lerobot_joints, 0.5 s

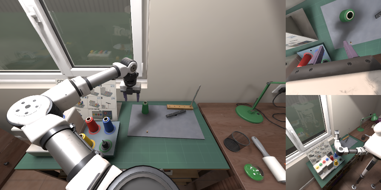R joints -62 102 86 106 77 91 142, 714 68 208, -1 0 -100, -10 -99 0, 64. Torso joints 620. Base. Head 0 42. Camera 254 0 659, 74 0 -67, 0 -100 0
{"j1.pos": -62.4, "j2.pos": 102.5, "j3.pos": 85.8, "j4.pos": 106.2, "j5.pos": 76.6, "j6.pos": 90.8, "j7.pos": 141.6, "grip.pos": 58, "t1.pos": 620.0, "forward.pos": 0.0, "left.pos": 0.0, "turn_left.pos": 0.0, "pan.pos": 0.0, "tilt.pos": 41.9}

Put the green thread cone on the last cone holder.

{"j1.pos": -47.2, "j2.pos": 99.6, "j3.pos": 91.2, "j4.pos": 96.2, "j5.pos": 80.4, "j6.pos": 87.7, "j7.pos": 137.3, "grip.pos": 58, "t1.pos": 620.1, "forward.pos": -0.2, "left.pos": -0.2, "turn_left.pos": 0.0, "pan.pos": 0.1, "tilt.pos": 42.0}
